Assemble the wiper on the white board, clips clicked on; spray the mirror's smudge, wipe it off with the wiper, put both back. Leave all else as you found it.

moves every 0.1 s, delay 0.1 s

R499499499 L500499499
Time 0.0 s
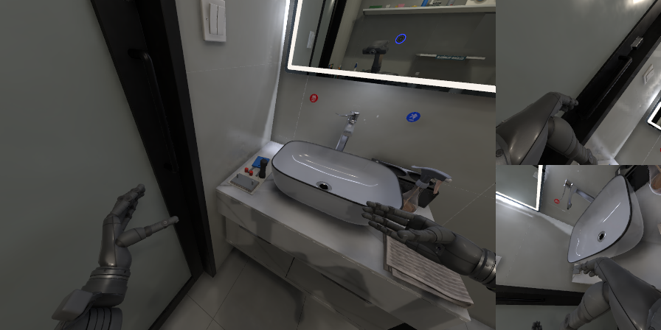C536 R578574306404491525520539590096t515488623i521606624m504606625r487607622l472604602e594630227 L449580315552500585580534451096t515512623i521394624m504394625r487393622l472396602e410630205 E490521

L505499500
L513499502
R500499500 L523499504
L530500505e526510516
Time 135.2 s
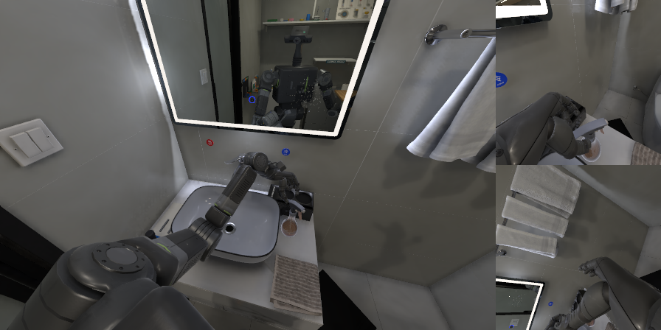C537 R630579255450491586578539550096t515488623i521606624m504606625r487607622l472604602e583625169 L543628366532587462423500436032t515486625i515421626m506457574r491459566l479460559e464620316 E535536

Lt500506501i501492501m500499512
Lt500516501i505482501m499489533
Lt500522499i506479499m499460546
Lt500519497i507483497m501441536
Lm502450516
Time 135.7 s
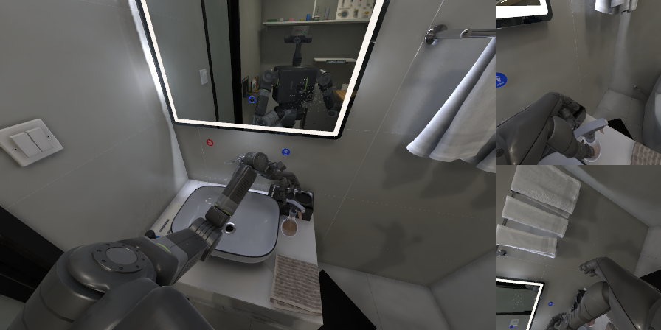C537 R630579255450491586578539550096t515488623i521606624m504606625r487607622l472604602e583625169 L543628366532587462423500436073t515505625i520400626m504433618r491459566l479460559e464620317 E535536

Lm502473502
hold
hold
hold
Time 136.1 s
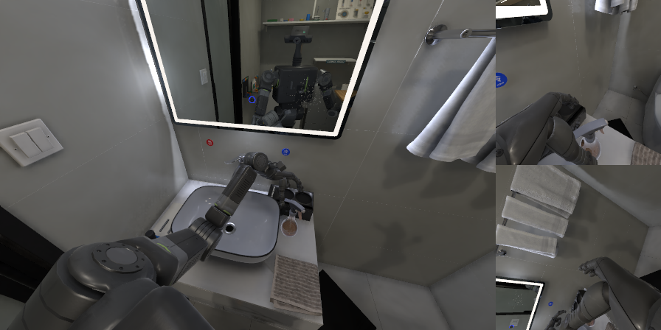C537 R630579255450491586578539550096t515488623i521606624m504606625r487607622l472604602e583625169 L543628366532587462423500436096t515512623i524394624m507394625r491459566l479460559e464620317 E535536

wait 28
L489500499500496501500t500490502i500510502m500504500
L477502497500492503500t500484502i500515502m500510500
L461505494501487505500t500484501i500515501m500512500
L449507491503484508500t500489500i500511500m500512500e464516478
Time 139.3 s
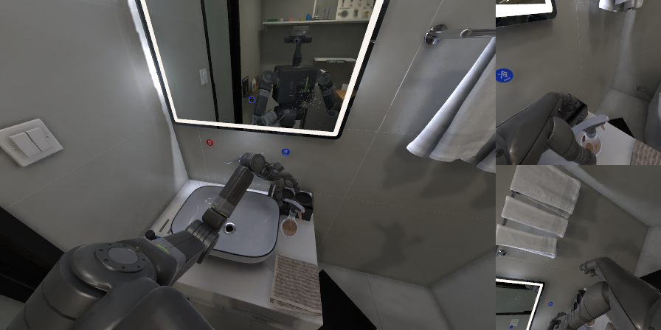C537 R630579255450491586578539550096t515488623i521606624m504606625r487607622l472604602e583625169 L537628365532588464428498430082t515500625i524406626m507401625r491459566l479460559e457623313 E535536

L440508489506483510500t500490500i500510500m500512500e458515474
L438509489509484511500i500511500m500512500e455512471
L438511489512485512500t500493500i500504500m500512500
L439512488513486512500i500504500m500505500
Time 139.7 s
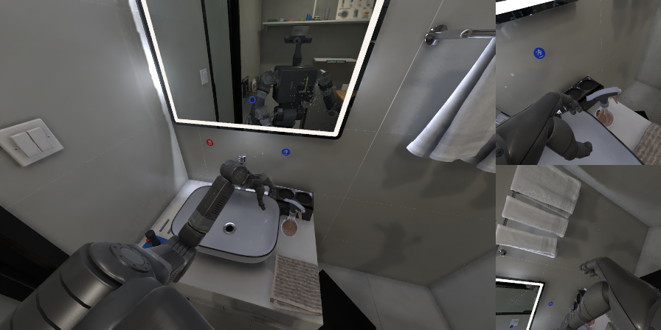C537 R630579255450491586578538550096t515488623i521606624m504606625r487607622l472604602e583625169 L512632362526595481448498415055t515488625i524420626m507416625r491459566l479460559e439628301 E535536

L440512488514487510500m500504500
L439512488514487509500t500501500i500501500m500501500
L439512489513485508500t501495499i500503499m500504499r500500499
L439512489513483506500t500498500i500501500m500501500r499500500
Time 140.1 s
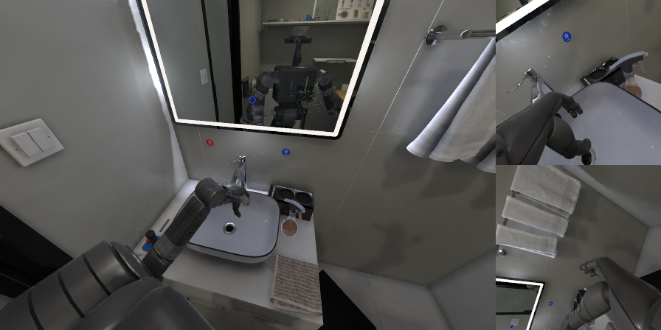C537 R630579255450491586578538550096t515488623i521606624m504606625r487607622l472604602e583625169 L486638357514599505466510407049t515486625i524422626m507421625r491459566l479460559e421629280 E535536

L438511490511481504500t500495500i500503500m500503500
L438509490509479502500t500501500i500499500m500499500
L438507491505474499500
L438507492502470497500t500502500m500499500
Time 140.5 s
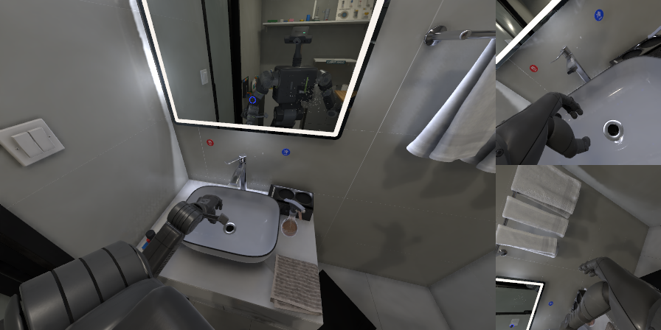C537 R630579255450491586578538550096t515488623i521606624m504606625r487607622l472604602e584625169 L460642353505597523493523403044t515482624i524424625m507423625r490459566l479460559e416628255 E535536

L439505493499467496500e517504471
L440504493496464494500e509503487
L441504494494462493500e510506503
L443504495492462494500e514510515
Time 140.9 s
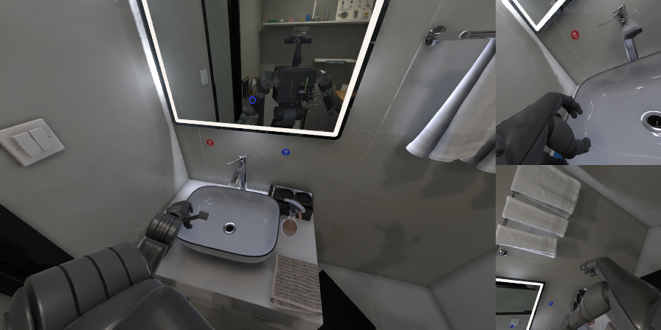C537 R630579255450491586578538550096t515488623i521606624m504606625r487607622l472604602e584625170 L433643350501597522542520411046t515484624i524422625m507423625r490459566l478460559e421629248 E535536

L446503496490462494500e515511526
L446503496490462495500e513510534
L449505496490464496500e513509537
L453508496490467497500
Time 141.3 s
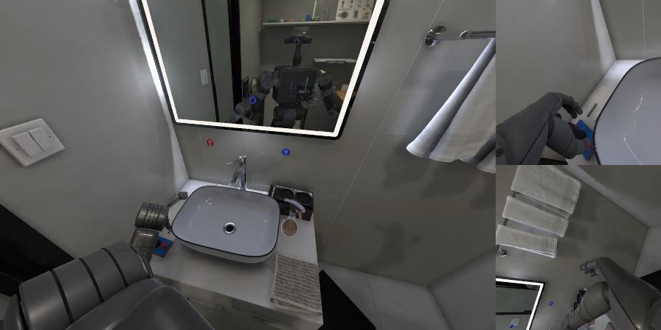C537 R630579255450491586578538550096t515488623i521606624m504606625r487607622l472604602e584625169 L410644347500599510583506445046t515484624i524422625m507423625r490459566l478460559e426633259 E535536

L463511498492474499500
L473514499494481500500
L485513499496490500500
L494509500498496500500
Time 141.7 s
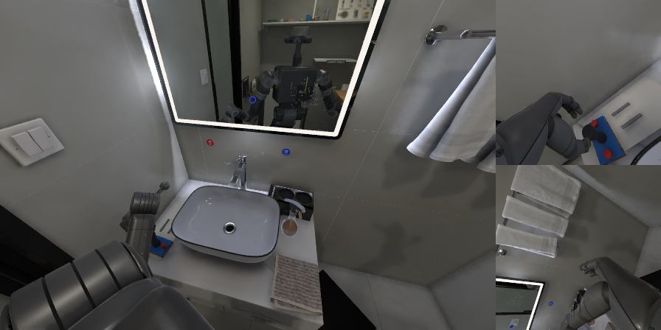C537 R630579255450491586578538550096t515488623i521606624m504606625r487607622l472604602e584625169 L395649344500600501597500475046t515484624i524422625m507423625r490459566l478460559e427634267 E535536

hold
hold
hold
hold
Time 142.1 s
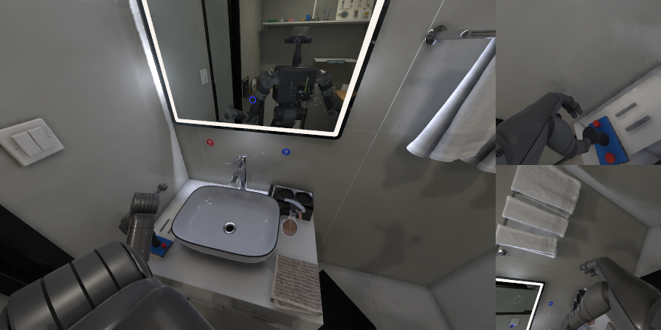C537 R630579255450491586578538550096t515488623i521606624m504606625r487607622l472604602e584625169 L395651344500600500597499477046t515484624i524422625m507423625r490459566l478460559e427634267 E535536

hold
hold
L501500501
L502500501
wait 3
L505494500500494500500
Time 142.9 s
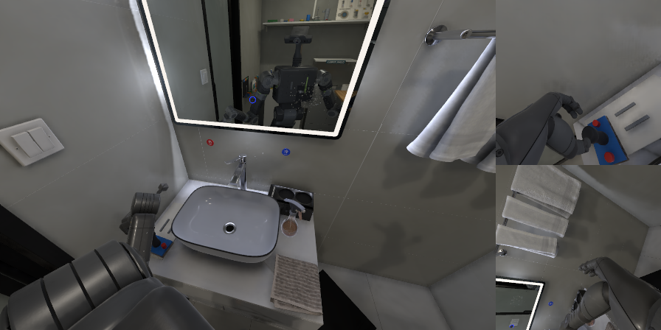C537 R630579255450491586578538550096t515488623i521606624m504606625r487607622l472604602e584625169 L395651344501600500597499477046t515484624i524422625m507423625r490459566l478460559e428634267 E535536

L509489499501489501500
L510490499501488501500
L508497499500490500500
L504509500499494500500
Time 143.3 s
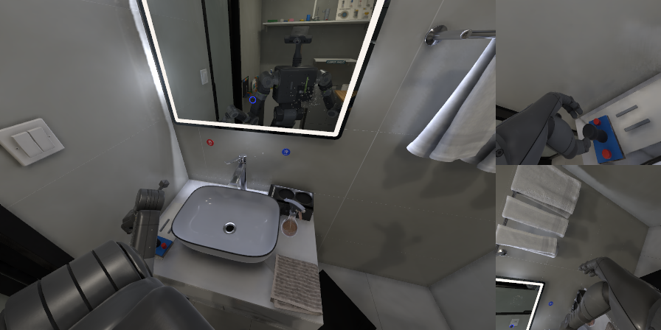C537 R630579255450491586578538550096t515488623i521606624m504606625r487607622l472604602e584625169 L398648344500600501600500490046t515484624i524422625m507423625r490459566l478460559e431635272 E535536

L502520500
L501524501
L500522501e503502491
L500521501e501501492
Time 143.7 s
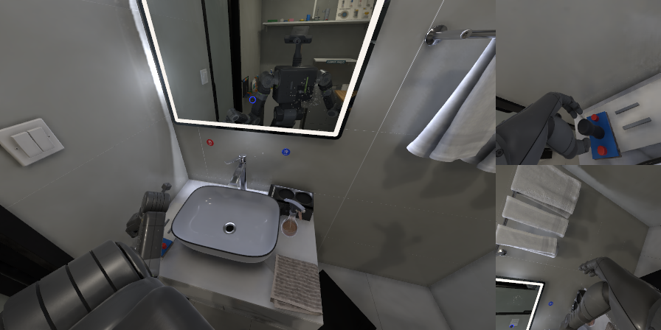C537 R630579255450491586578538550096t515488623i521606624m504606625r487607622l472604602e584625169 L399656344500600500600500494046t515484624i524422625m507423625r490459566l478460559e434636269 E535536

L500521500
L501520500
L501520501
L500517501
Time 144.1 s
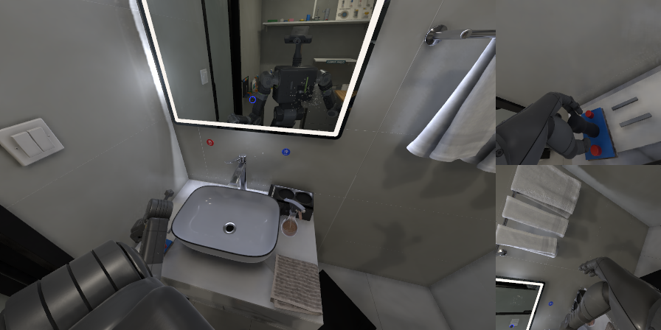C537 R630579255450491586578538550096t515488623i521606624m504606625r487607622l472604602e584625169 L399664344500600500600500494046t515484624i524422625m507423625r490459566l478460559e435636266 E535536

L500514501t500497500i500502500m500502500
L501509501t500495500i500505500m500505500
Lt500495500
Lt500496500i500504500m500505500
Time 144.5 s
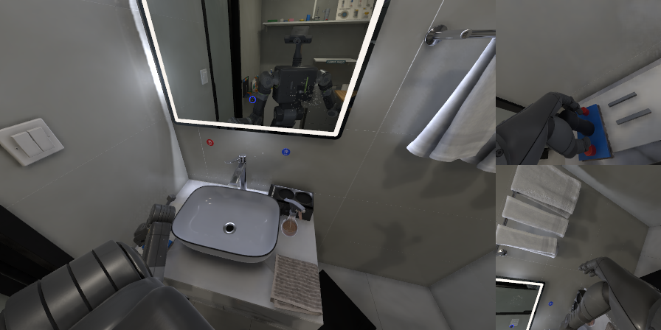C537 R630579255450491586578538550096t515488623i521606624m504606625r487607622l472604602e584625169 L399670344500600500600500494040t515481624i524426625m507426625r490459566l478460559e436637266 E535536

Lt500496500i500504500m500505500
Lt500496500i500504500m500505500
L500499500t500496500i500504500m500505500
Lt500496500i500504500m500505500
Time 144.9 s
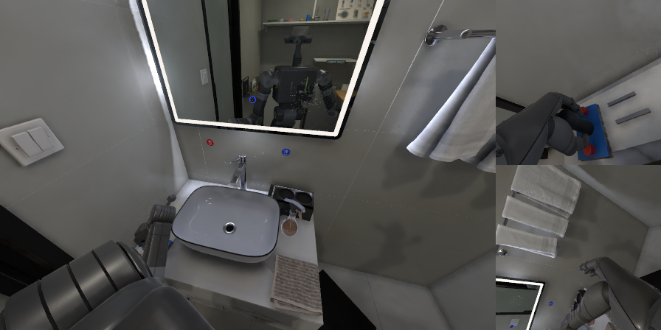C537 R630579255450491586578538550096t515488623i521606624m504606625r487607622l472604602e584625169 L399670344500600500600500494030t515476624i524431625m507432625r490459566l478460559e436637266 E535536

L500499501t500496500i500504500m500505500
Lt500496500i500504500m499500500
Lt500496500i500504500m500499500
Lt499500500i500504500
